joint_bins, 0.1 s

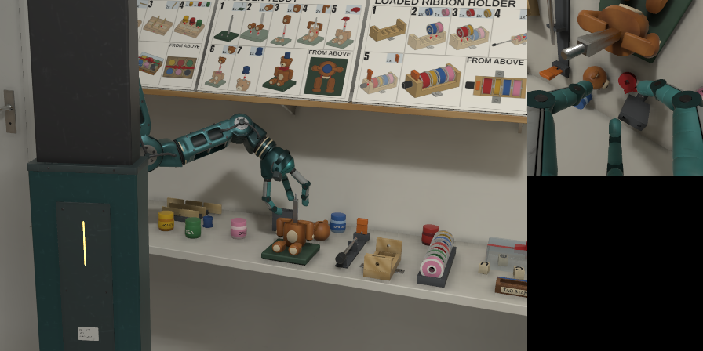R joints 62 6 101 -37 -63 -115, 237 -433 112, 16 -35 -92, 47 85 -24, 65, tips 0 -41 153, 35 20 153, -35 20 153. Torso joints 726. Base. Camera -1573 -461 641, 97 6 -24, 6 -100 2

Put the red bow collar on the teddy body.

125 144 103 121 107 152 113 128 128 128 128 128 128 128 128 128 128 128 128 128
